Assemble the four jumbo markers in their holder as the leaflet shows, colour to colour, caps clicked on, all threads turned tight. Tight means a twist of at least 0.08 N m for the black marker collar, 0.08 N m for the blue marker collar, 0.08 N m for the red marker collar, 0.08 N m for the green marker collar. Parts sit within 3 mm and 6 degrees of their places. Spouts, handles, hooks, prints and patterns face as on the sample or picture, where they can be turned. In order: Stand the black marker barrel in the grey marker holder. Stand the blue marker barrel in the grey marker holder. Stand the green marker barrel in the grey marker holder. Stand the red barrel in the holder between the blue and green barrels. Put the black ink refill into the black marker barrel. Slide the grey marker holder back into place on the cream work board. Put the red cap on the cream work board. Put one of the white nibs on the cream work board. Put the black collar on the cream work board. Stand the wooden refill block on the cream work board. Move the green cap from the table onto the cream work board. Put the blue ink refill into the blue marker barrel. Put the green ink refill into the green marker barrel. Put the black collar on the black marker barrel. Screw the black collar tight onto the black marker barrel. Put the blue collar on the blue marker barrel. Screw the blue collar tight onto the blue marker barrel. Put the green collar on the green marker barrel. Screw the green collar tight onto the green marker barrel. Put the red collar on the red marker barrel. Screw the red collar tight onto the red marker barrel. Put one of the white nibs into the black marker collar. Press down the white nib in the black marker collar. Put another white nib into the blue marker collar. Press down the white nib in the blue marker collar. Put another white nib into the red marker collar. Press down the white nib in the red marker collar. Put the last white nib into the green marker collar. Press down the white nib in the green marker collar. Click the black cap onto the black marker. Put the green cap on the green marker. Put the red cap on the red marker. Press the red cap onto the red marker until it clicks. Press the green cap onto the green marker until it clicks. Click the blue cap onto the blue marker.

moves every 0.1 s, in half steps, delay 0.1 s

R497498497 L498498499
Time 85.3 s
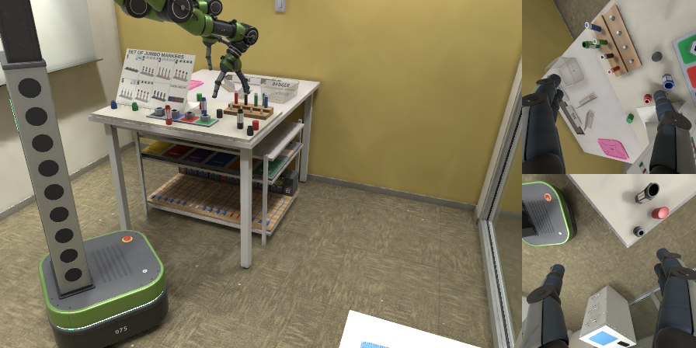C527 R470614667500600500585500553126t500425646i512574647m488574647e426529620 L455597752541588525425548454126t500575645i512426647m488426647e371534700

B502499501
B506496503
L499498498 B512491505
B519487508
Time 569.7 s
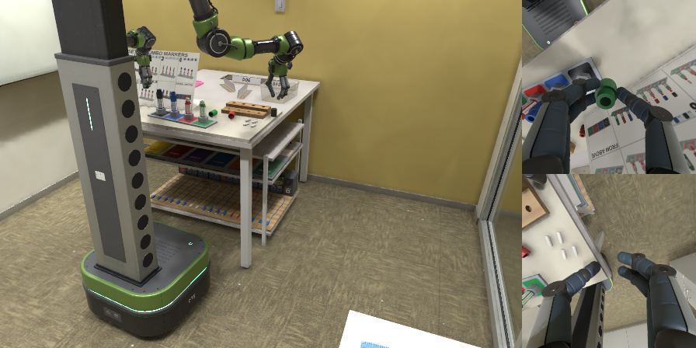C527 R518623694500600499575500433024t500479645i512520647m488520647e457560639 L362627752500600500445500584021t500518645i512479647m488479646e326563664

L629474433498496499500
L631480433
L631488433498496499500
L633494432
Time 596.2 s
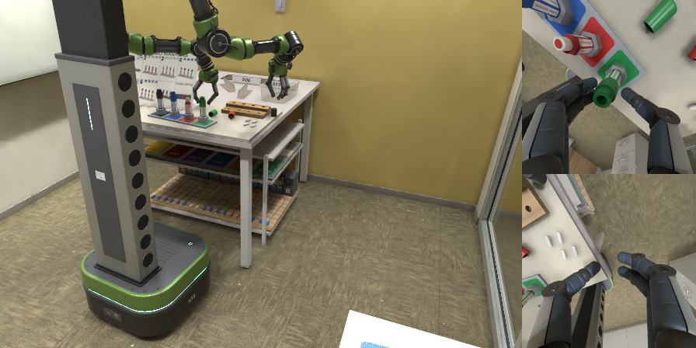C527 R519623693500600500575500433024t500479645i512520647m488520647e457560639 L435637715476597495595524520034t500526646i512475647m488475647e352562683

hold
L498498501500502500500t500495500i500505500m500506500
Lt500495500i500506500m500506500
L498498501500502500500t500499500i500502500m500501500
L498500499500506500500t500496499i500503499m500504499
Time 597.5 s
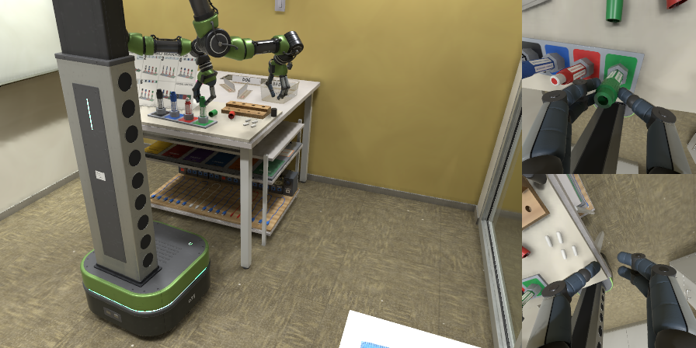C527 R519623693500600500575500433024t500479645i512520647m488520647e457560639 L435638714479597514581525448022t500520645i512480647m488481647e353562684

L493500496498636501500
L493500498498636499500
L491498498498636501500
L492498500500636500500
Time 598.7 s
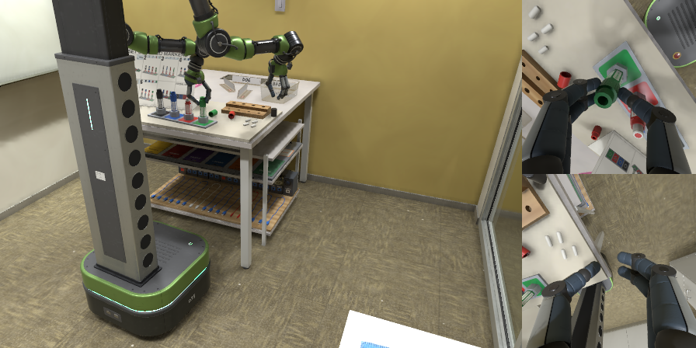C527 R519623693500600500575500433024t500479645i512520647m488520647e457560639 L433638714524597506406525476022t500520645i512481647m488481647e357561685

L497500505500636500500t500490497i500510496
L499500504501638502500
L501500504502638499500
L501500504502638499500
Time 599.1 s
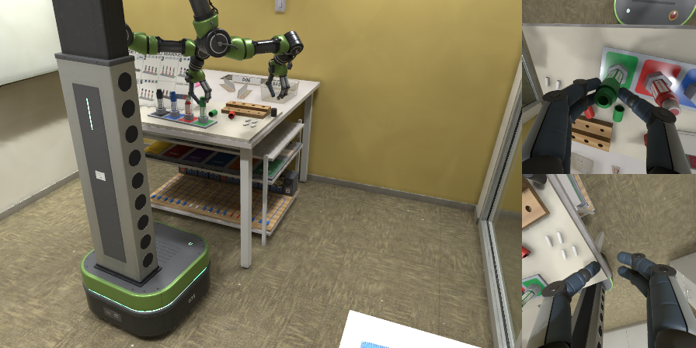C527 R519623694500600500575500433024t500479645i512520647m488520647e457560639 L433638715521597487416525548022t500520645i512481647m488481647e357561684

L502500501502636499500
L502500501502636499500
L502500501500636500500
L504500499500636500500
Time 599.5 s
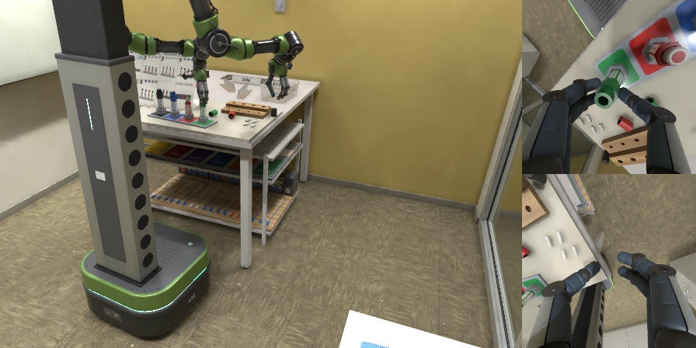C527 R519623693500600500575500433024t500479645i512520647m488520647e457560639 L434638715506597476474525593022t500520645i512481646m488481647e355561683

L504500499500636500500
L503500497501632498500
L501500498501616498500
L501500498501594498500
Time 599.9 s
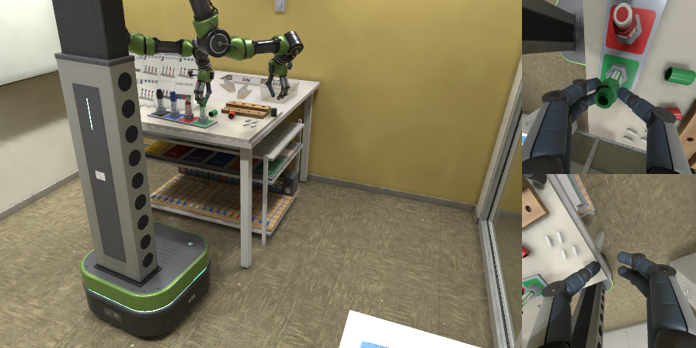C527 R519623693500600500575500433024t500479645i512520647m488520647e457560639 L435638715487597478546525585022t500520645i512480646m488481647e354562683

L500498500499560498500
L498498501500532500500
hold
L497500503500504500500i500513496m500506498
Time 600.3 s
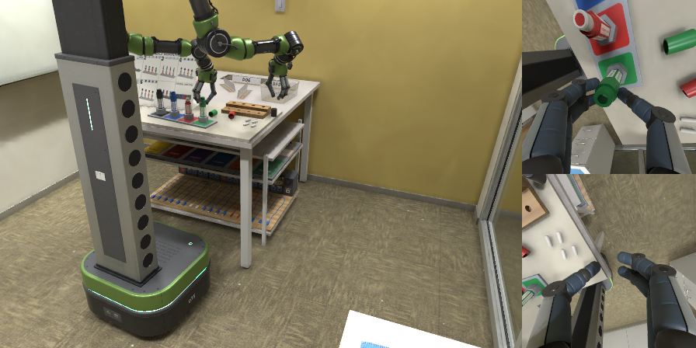C527 R519623693500600500575500433024t500479645i512520647m488520647e457560639 L435638715481597485577524559021t500519645i512479647m488483646e353562683

hold
hold
L496498501t500496499i500507498m500503499
L496494501t500501500i500501500m500501500
L494480502t500502500i500499500m500499500
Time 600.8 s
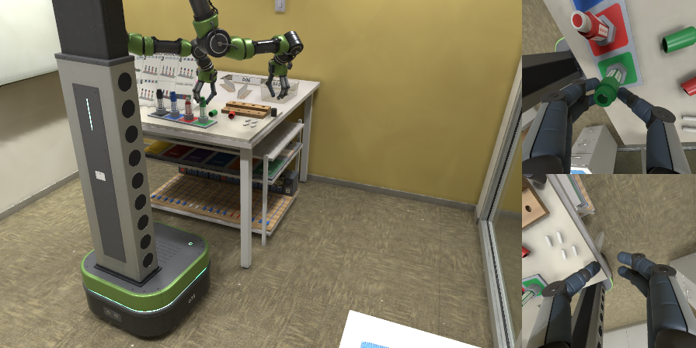C527 R519623693500600500575500433024t500479645i512520647m488520647e457560639 L435638715481597486578524558022t500519645i512478647m488483646e353562683

L494464502t500503500i500497500m500497500
L495444504t500503500i500496500m500496500
L495436505500498500500t500508500i500492500m500490500
L491444521505488495500t500511500i500491499m500487500
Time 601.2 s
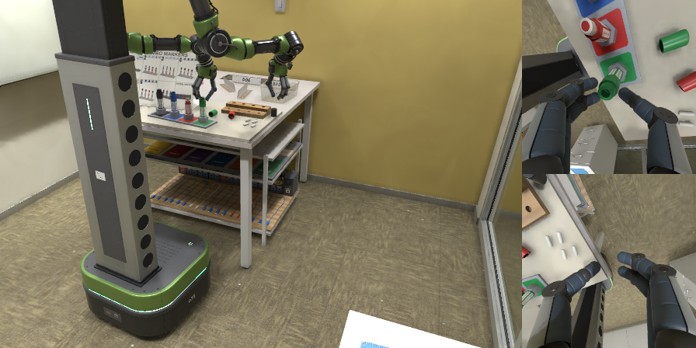C527 R519623694500600499575500433024t500479645i512520647m488520647e457560639 L435632715481597486578524558028t500523645i512475647m488480646e352562682

L485458544509476489500
L478478579515466486500
L475494604516462483500t500503500i500498500m500497500
L472510624517462485500
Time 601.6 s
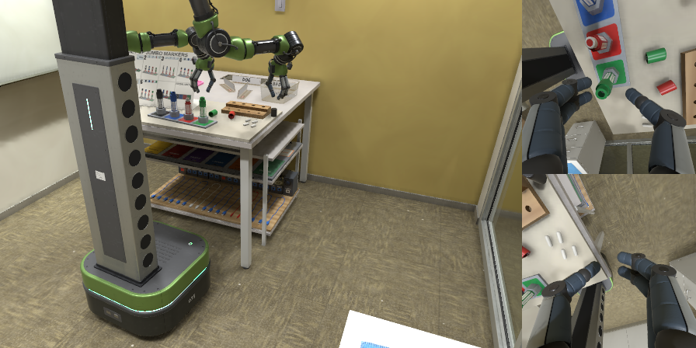C527 R519623693500600500575500433024t500479645i512520647m488520647e457560639 L433626723488599489571516569048t500533645i512468646m488468646e349563682

L469522629517464487500
L470532631520466488500
L471540628520466488500
L472548624520466488500
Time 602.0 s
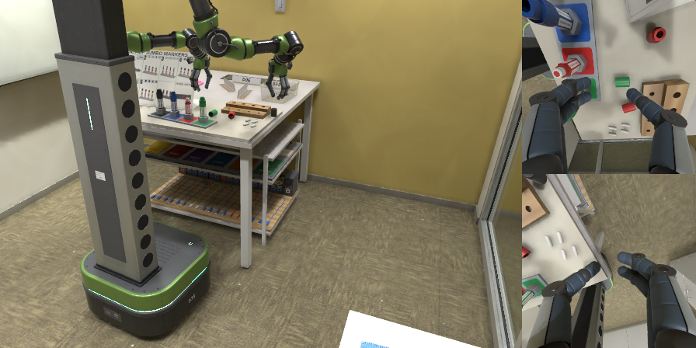C527 R519623694500600500575500433024t500479645i512520647m488520647e457560639 L429630745497600496556504583050t500534645i512467646m488467646e349563685

L472558618520466490500
L475568604520468490500
L479578589521470492500
L485574560517474493500
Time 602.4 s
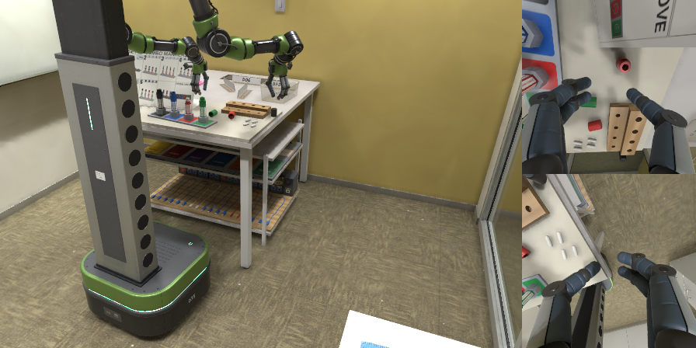C527 R519623693500600500575500433024t500479645i512520647m488520647e457560639 L426640764503600507539493592050t500534645i512467646m488467646e352561691

L491564534513480496500
L495542514
L497520503506496498500
hold
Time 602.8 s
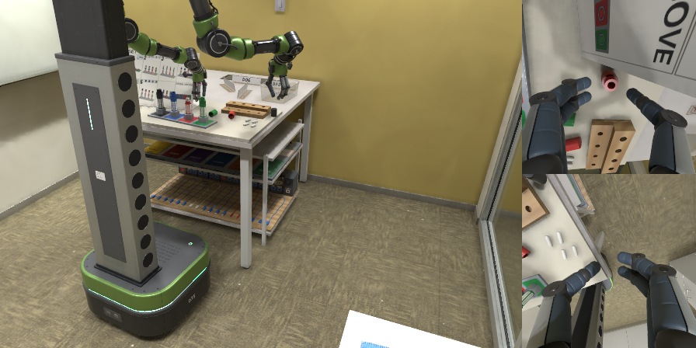C527 R519623694500600499575500433024t500479645i512520647m488520647e457560639 L425650771504599514529486595050t500534645i512467646m488467646e358559696

hold
hold
hold
L499512502t500499500i500501500m500501500
L499524504500498500500t500496500i500504500m500504500
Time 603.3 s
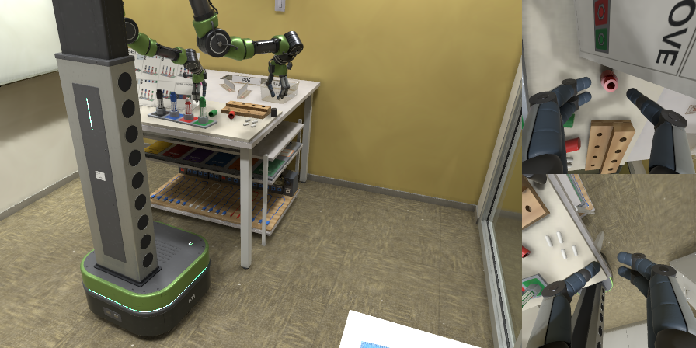C527 R518623693500600500575500433024t500479645i512520647m488520647e457560639 L425650771505599515529485595050t500534645i512467646m488467646e358559696

L500540508t500499500i500501500m500501500
L501548510t500495500i500504500m500504500
L501544510t500499500i500502500m500501500
L500536506t500496500i500503500m500503500
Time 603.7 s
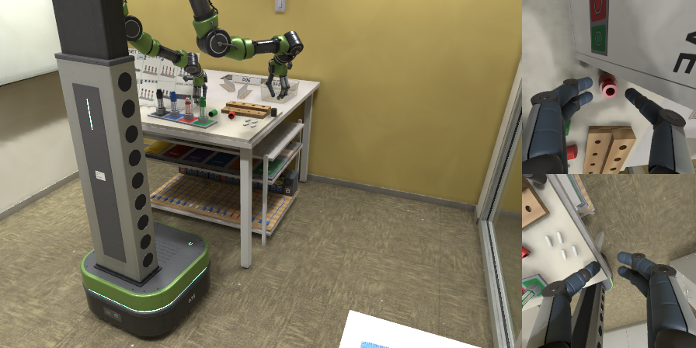C527 R519623693500600500575500433024t500479645i512520647m488520647e457560639 L425656772504599515528485595045t500532645i512469646m488469647e362557700

L499522502t500500501i500501500m500500501
Lm500499500
Lt500501500i500499500m500499500
hold
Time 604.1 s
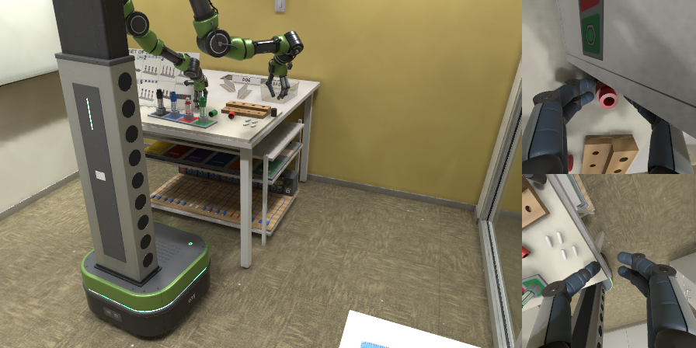C527 R519623694500600499575500433024t500479645i512520647m488520647e457560639 L425661773504599515528485595042t500530646i512471646m488471647e367553704

hold
hold
Lt500495500i500505500m500505500
hold
Lm500505500
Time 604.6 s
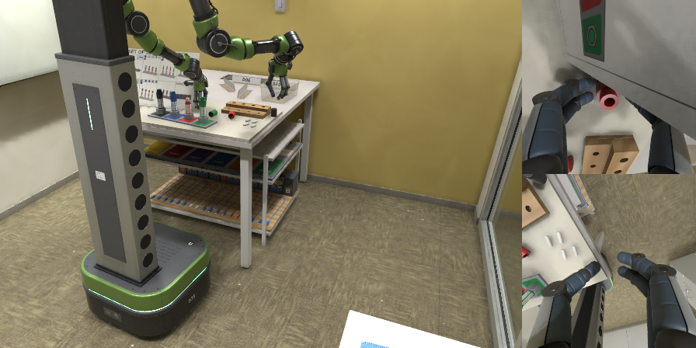C527 R519623693500600500575500433024t500479645i512520647m488520647e457560639 L425661773504599515528485595042t500530645i512471646m488471647e367553705

Lt500495500i500505500m500505500
Lt500495500i500505500m500505500
Lm500505500
Lt500495500i500505500m500505500
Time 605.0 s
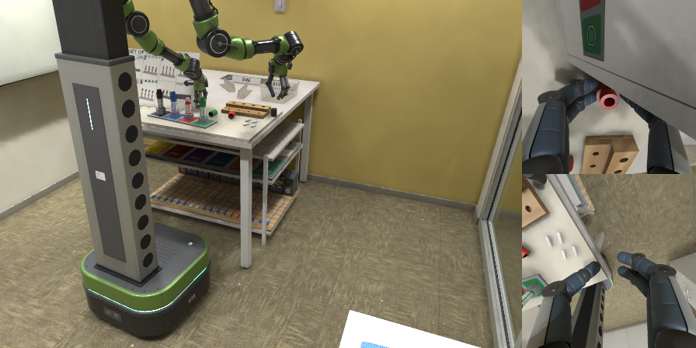C527 R519623693500600500575500433024t500479645i512520647m488520647e457560639 L425661773504599515528485595029t500523645i512477646m488477647e367553704

Lt500501500i500505500m500505500
Lt500499500i500501500m500501500
Lt500495499i500502499m500503499
Lt500490497i500504498m500505498
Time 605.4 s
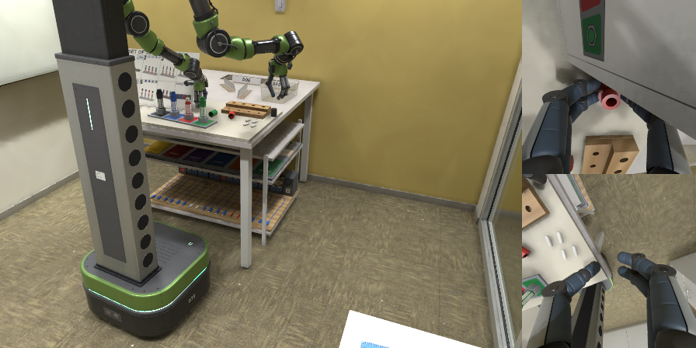C527 R519623693500600500575500433024t500479645i512520647m488520647e457560639 L425661773504599515528485595025t500523646i512481647m488481647e367553704

Lt500488496i500507498m500508497
L498494499i500508498
L496486495m500509497
L495476491500496500500t500490497i500509497
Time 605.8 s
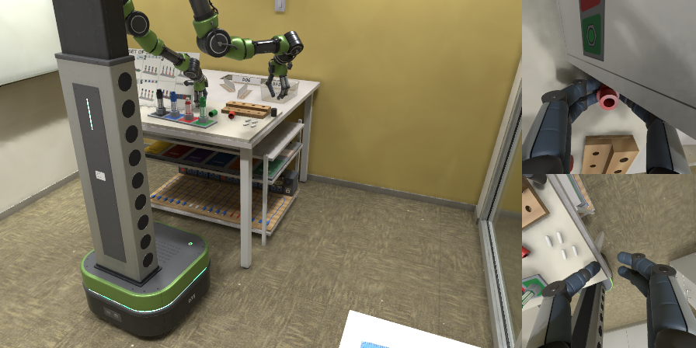C527 R519623693500600500575500433024t500479645i512520647m488520647e457560639 L425661773504599515528485595022t500519645i512480646m488480647e367553704

L494466487500488500500
L495454481500478500500
L493444469500468500500
L491438453500460500500
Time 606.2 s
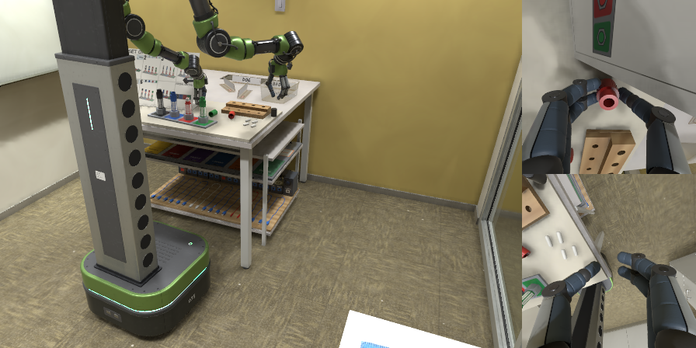C527 R519623693500600500575500433024t500479645i512520647m488520647e457560639 L425656772503599515523485596022t500519645i512481646m488480647e363556700

L487434439498456501500
L485436430498454501500
L483438422498454501500
L482442418498454501500
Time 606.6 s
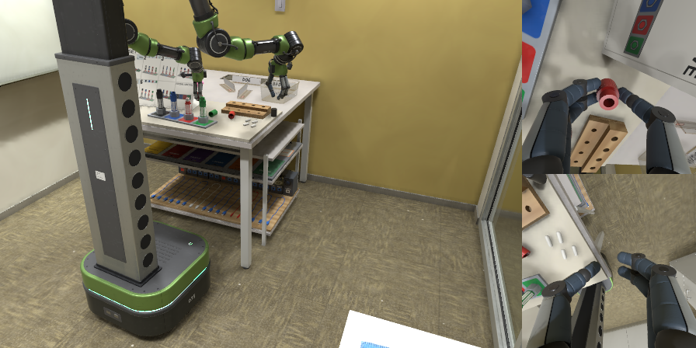C527 R519623693500600500575500433024t500479645i512520647m488520647e457560639 L423646763500599515499485599022t500519645i512481646m488480647e357560692

L481446414498454501500
L482450414498454501500
L482454414498454501500
L483458415498454501500
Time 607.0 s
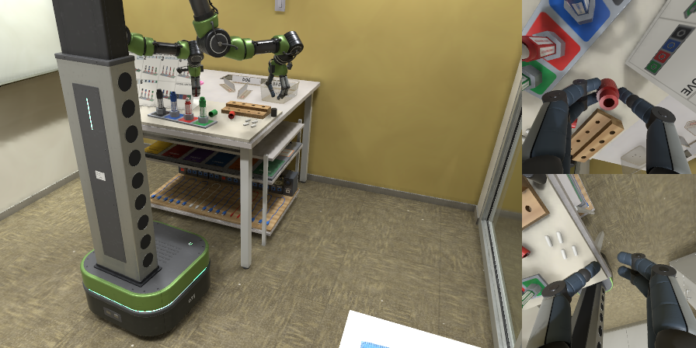C527 R519623693500600500575500433024t500479645i512520647m488520647e457560639 L420637749496599514474486595022t500519645i512481646m488480647e353562686

L481462416498454501500
L482468420498452501500
L483474424498452501500
L486484433498454501500
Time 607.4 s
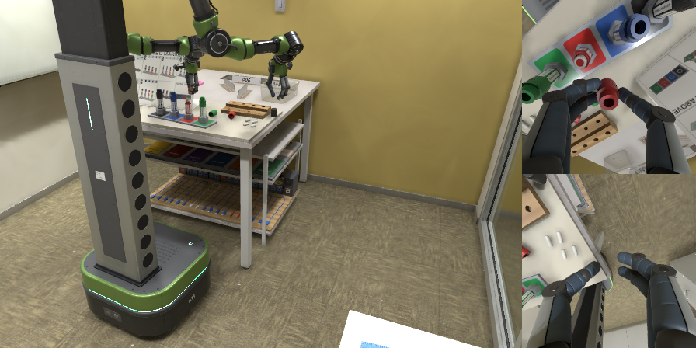C527 R519623693500600500575500433024t500479645i512520647m488520647e457560639 L417630736493599512450486585022t500519645i512481646m488480647e351563682

L487492445498458501500
L491502461500464500500
L494510477500472500500
L497514488500480500500
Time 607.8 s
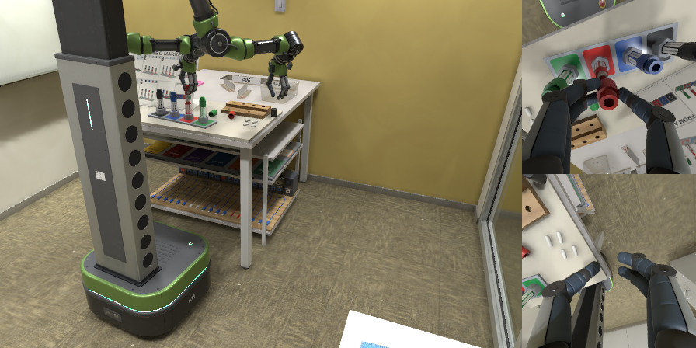C527 R519623693500600500575500433024t500479645i512520647m488520647e457560639 L415628726491599510431487571022t500519645i512481646m488480647e351562681

hold
L498504499
hold
hold
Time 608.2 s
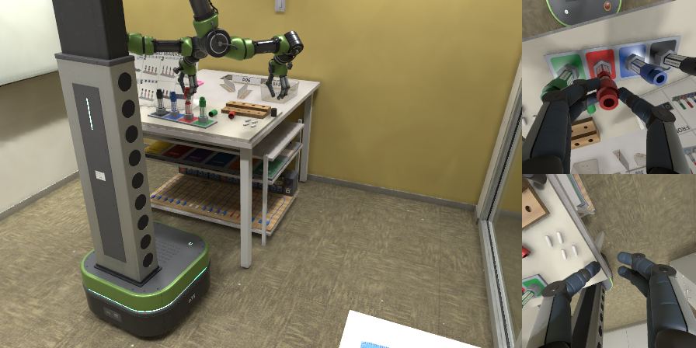C527 R519623694500600500575500433024t500479645i512520647m488520647e457560639 L415630725490599509425487564022t500519645i512481646m488480647e353562682

L496504499496500495500
L495512497493500491500
L496520499
L496524499
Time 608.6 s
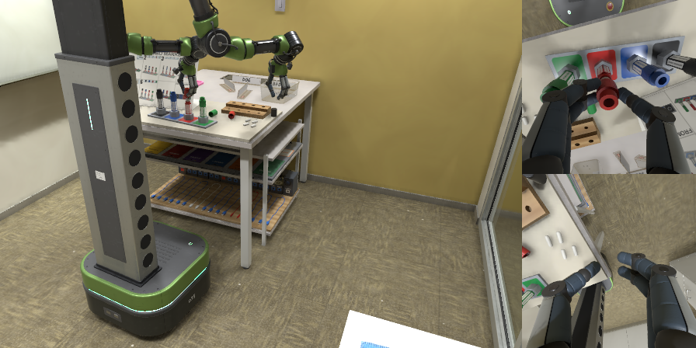C527 R519623693500600500575500433024t500479645i512520647m488520647e457560639 L415631724492599507424490565022t500519645i512481646m488480647e352562682

L498524499
L498522499
L498520499
L498516499500504500500
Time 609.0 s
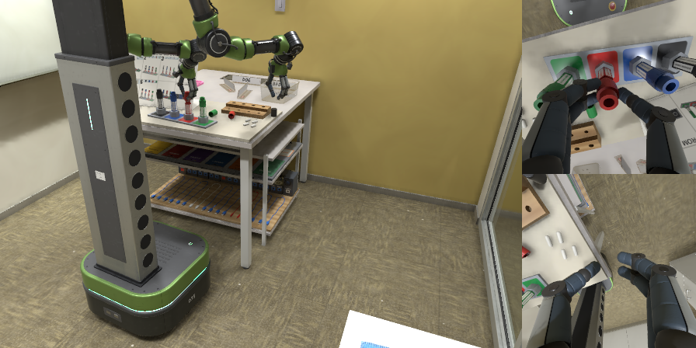C527 R519623693500600500575500433024t500479645i512520647m488520647e457560639 L415635724493600506424491565022t500519645i512481646m488480647e352562682

L498510501500524500500
L498506501500548500500
L498502501499578498500
L496502499499600498500
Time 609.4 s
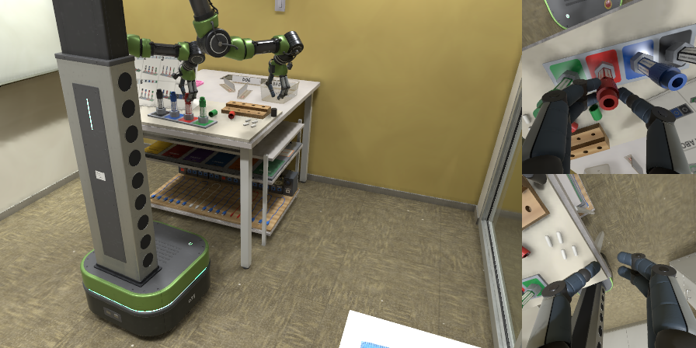C527 R519623693500600500575500433024t500479645i512520647m488520647e457560639 L415637725494600506435491576022t500519645i512481646m488481647e351563681

L496502499500614500500
L498502499502620499500
L498502501502622499500
L498502501502622499500
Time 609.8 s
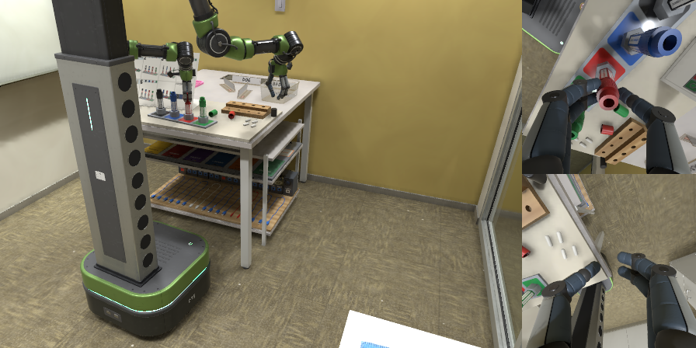C527 R518623693500600500575500433024t500479645i512520647m488520647e457560639 L415637725499600508492492599022t500519645i512481646m488481646e339564677

L498502499499622498500
L498502499499618498500
L498502501501606498500
L498502501503588497500
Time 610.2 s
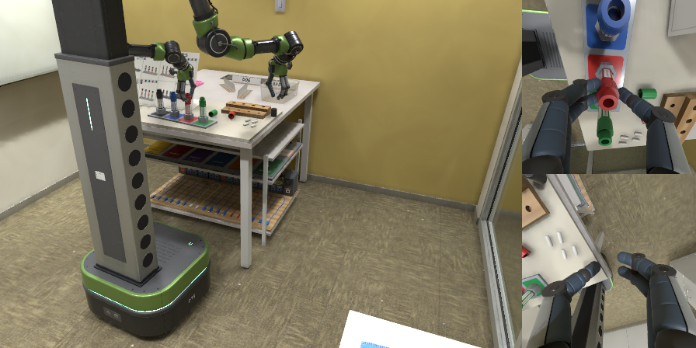C527 R518623693500600500575500433024t500479645i512520647m488520647e457560639 L415637724503600505556494583022t500519645i512481646m488481646e327564673

L498502501503560497500
hold
L498502501
L498502501499504498500
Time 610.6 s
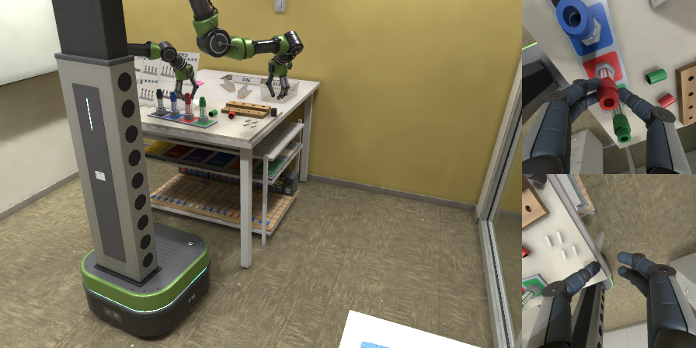C527 R518623693500600500575500433024t500479645i512520647m488520647e457560639 L416637725506600506579492560022t500519645i512481646m488481646e324564671

hold
hold
hold
Lt500495499i500505499m500505499
L498502499500498500500t500499500i500501500m500501500
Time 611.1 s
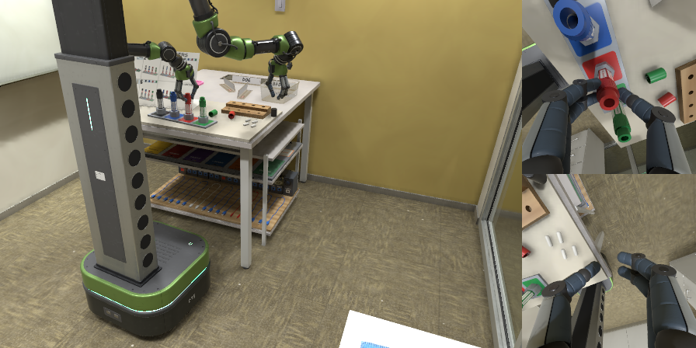C527 R518623693500600500575500433024t500479645i512520647m488520647e457560639 L416637725507600505580491560022t500519645i512481646m488481646e324564670

L498502499500496500500t500501500i500499500m500499500
L498502499497490503500t500503500i500497500m500497500
L498500501487472514500t500504500i500496500m500496500
L501496502473448524500
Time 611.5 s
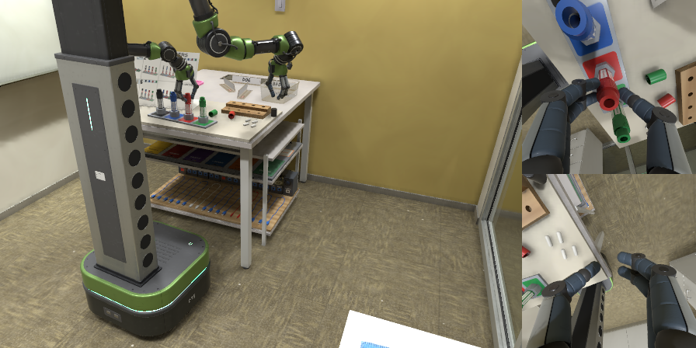C527 R518623693500600500575500433024t500479645i512520647m488520647e457560639 L416637725506600505578493562026t500522645i512479646m488479647e324564671

L502492506460414530500
L500492506454388529500t500502500m500498500
L497492505464370518500i500499500
L494494502479362508500
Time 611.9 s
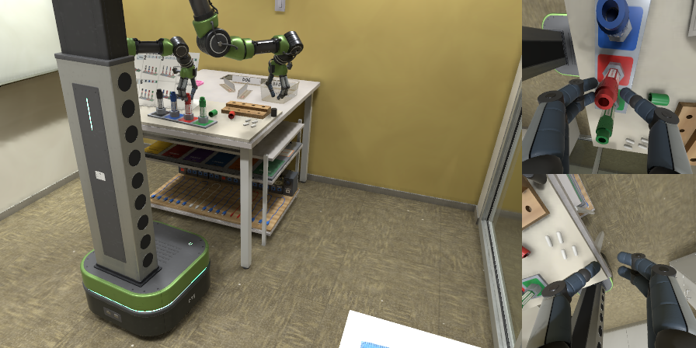C527 R519623694500600499575500433024t500479645i512520647m488520647e457560639 L416637725494598482540519590032t500525645i512476647m488475647e336564677

L490496501493360504500t500501500
L489498499501360502500
L491498498501360502500
L493500496502360499500
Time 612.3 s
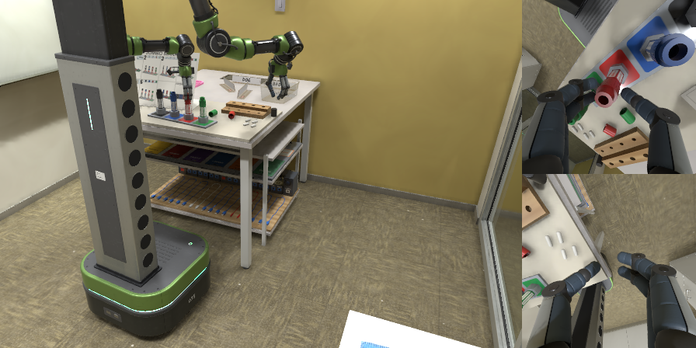C527 R518623693500600500575500433024t500479645i512520647m488520647e457560639 L415636725509597477464525590034t500526645i512475647m488475647e341564680

L495500495500360500500
L495500495500360500500
L496498495501360502500
L496498495501360502500
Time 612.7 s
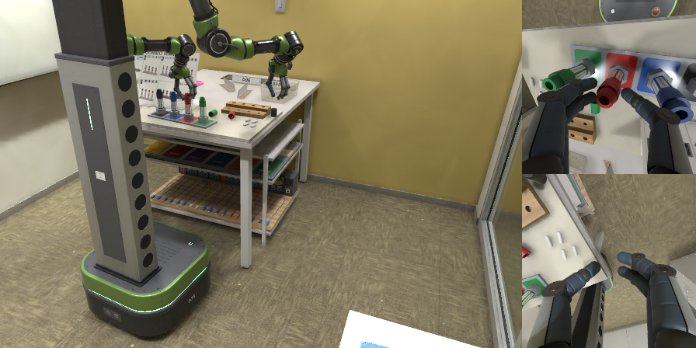C527 R519623694500600499575500433024t500479645i512520647m488520647e457560639 L415636724523597490411525537034t500526645i512475647m488475647e343564681

L496498493501360502500
L496500493498360501500
L498500494498360501500
L501500496498360501500
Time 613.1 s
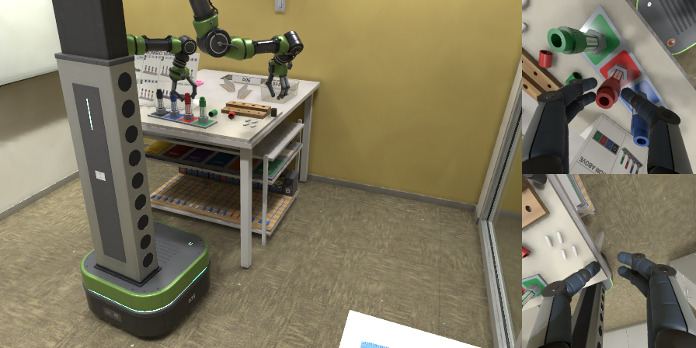C527 R519623693500600500575500433024t500479645i512520647m488520647e457560639 L415636724523597510411525462034t500526645i512475647m488475647e344564682

L501498496500360500500
L501498496500360500500
L501498496500360500500
L503498497498358501500
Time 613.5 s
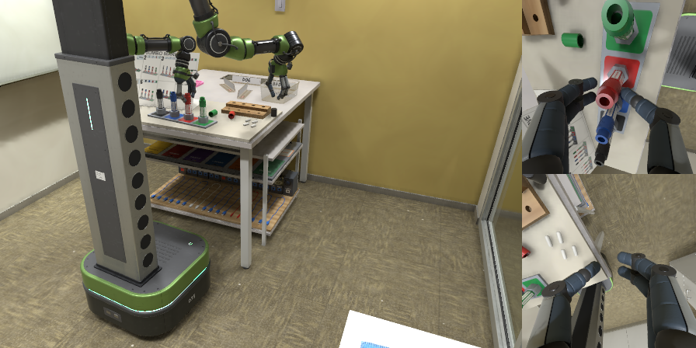C527 R519623694500600499575500433024t500479645i512520647m488520647e457560639 L415636724509597523464525410034t500526645i512475647m488475647e344564682

L504500499498358499500
L504500499499360498500
L502500499499360498500
L502498501500360500500
